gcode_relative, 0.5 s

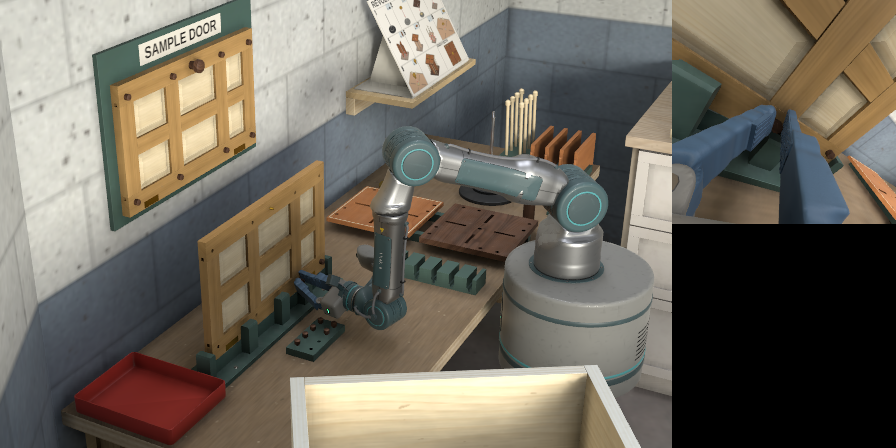R 613 218 83, 97 -22 -1, -20 -91 37, 12. Base. Camera -473 2214 1310, 40 -81 -43, -90 -45 0

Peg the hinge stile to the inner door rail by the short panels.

G91 G1 X-1.0 Y0.4 Z-0.8 A0.0 B0.0 C0.0 S27.3
